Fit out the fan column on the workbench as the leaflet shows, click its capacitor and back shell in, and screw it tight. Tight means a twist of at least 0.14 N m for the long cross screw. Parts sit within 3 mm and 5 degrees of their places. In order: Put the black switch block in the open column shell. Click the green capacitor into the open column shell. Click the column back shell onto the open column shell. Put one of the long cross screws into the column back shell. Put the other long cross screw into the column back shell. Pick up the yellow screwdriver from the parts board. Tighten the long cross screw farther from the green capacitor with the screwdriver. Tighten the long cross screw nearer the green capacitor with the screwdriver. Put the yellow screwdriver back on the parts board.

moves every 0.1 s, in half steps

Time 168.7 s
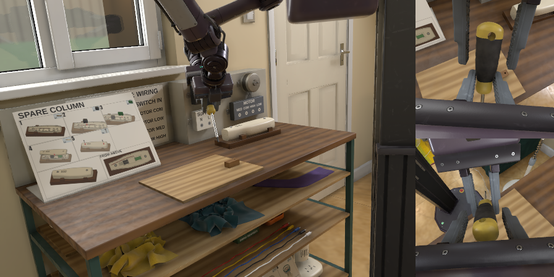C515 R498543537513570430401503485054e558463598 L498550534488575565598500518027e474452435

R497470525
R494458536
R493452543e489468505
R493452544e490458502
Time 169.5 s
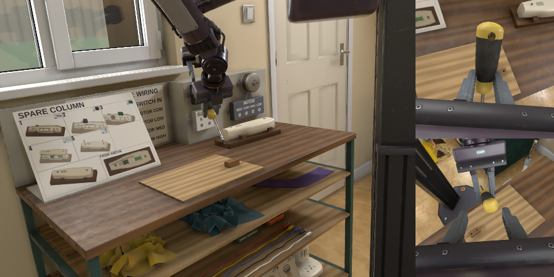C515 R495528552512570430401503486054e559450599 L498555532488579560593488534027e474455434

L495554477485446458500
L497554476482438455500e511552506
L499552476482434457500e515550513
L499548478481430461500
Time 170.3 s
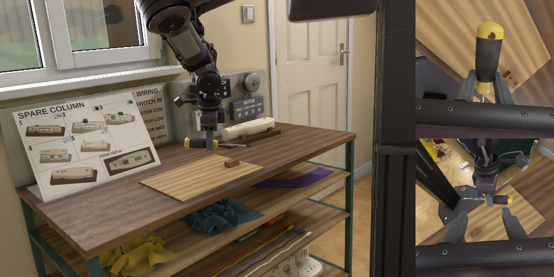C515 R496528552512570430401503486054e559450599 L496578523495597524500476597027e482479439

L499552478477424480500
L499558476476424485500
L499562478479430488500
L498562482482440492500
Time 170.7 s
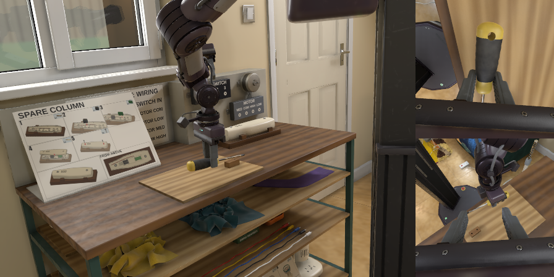C515 R496528552512570430401503485054e559450599 L496592519499600505446495584027e491489447

L499554488487458497500
L501540494494480499500
L501528496
L499524496
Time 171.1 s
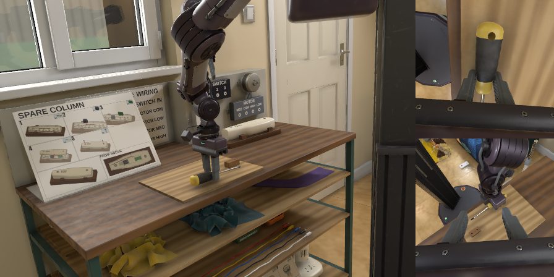C515 R496528552512570430401503486054e559450599 L496601518500600500435500576027e497494452

L500518498
hold
L502502498
hold
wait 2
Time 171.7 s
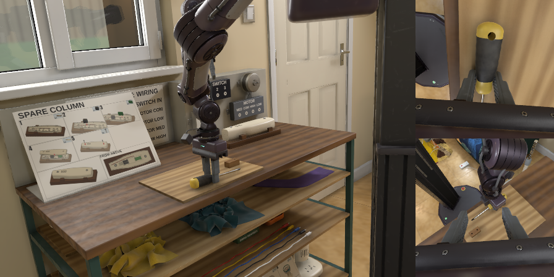C515 R496528552512570430401503485054e558450599 L495602518499600500435500576027e498495453

L502500498502500500523
L502496498
L502484498
L502466498e483484498
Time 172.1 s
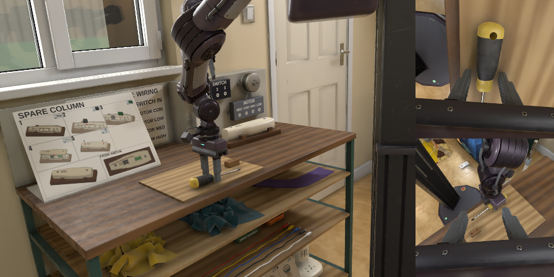C515 R495528552512570430401503485054e558450599 L495600518499600500435499576049e497494452

L502444498
L502428498
L501422496
L501424496
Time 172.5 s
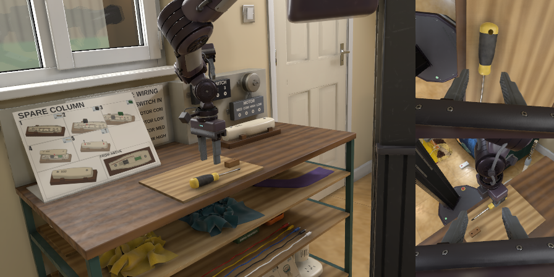C515 R496528552512570430401503486054e559450599 L496585518499600501435499576050e491489448

L502440498
L502460498
L502480498
L502494498
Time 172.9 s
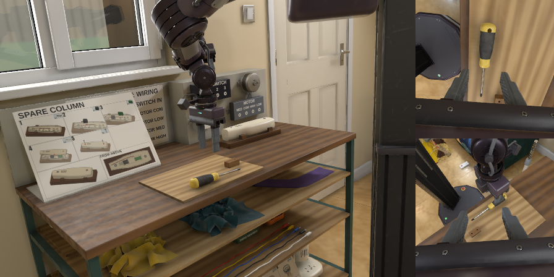C515 R496528552512570430401503485054e559450599 L496577518499600501435499576050e488486447

hold
hold
hold
hold
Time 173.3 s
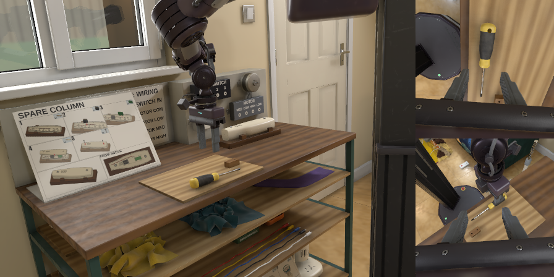C515 R496528552512570430401503485054e559450599 L495577518500600500435499576050e488486447

hold
hold
hold
hold
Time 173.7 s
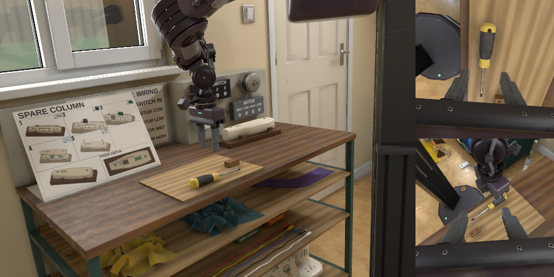C515 R496528552512570430401503485054e559450599 L495577518499600500435499576050e488486447

done
